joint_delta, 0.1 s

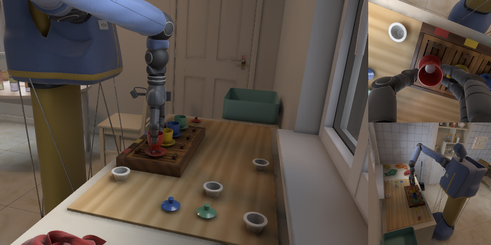R joints 110 71 -126 132 -73 -7 47, 508 -426 130, 0 0 -100, -18 98 0, 46, tips 0 -34 176, 15 34 178, -15 34 178. Torso joints 763. Base. Camera 761 -1347 475, -16 94 -30, 98 18 4

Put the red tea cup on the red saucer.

R503500502501497502501485t500512497i500492498m500491498 T493 B500500500
